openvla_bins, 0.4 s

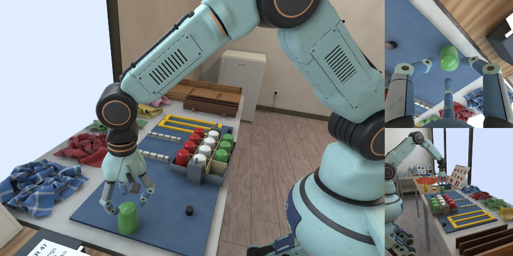R -161 177 545, -8 88 47, -100 -8 -1, 52, tips 0 -34 147, 30 17 147, -30 17 146. Base. Camera 1331, 8 -88 -47

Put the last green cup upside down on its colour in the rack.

126 138 133 128 128 128 93 128 128 128 128 128 128 128 128 128 128 128 128
